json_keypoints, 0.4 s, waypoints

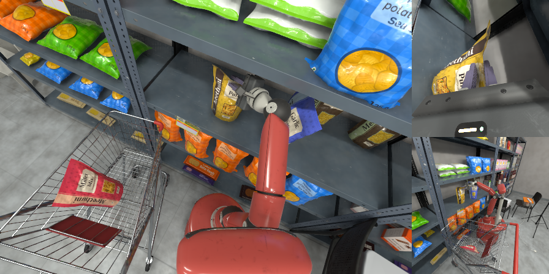R 483 -75 1075, 93 15 -34, 37 -32 87, 18. Camera 43 245 1594, 42 -24 -87, -33 -94 10
{"arm": {"points": [371.8, -92.7, 1115.8, 476.1, -68.9, 1058.4, 490.1, -80.8, 1091.3]}}

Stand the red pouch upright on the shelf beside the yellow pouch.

{"arm": {"points": [368.9, -92.5, 1114.7, 469.1, -64.4, 1047.2, 492.0, -84.4, 1102.0]}}
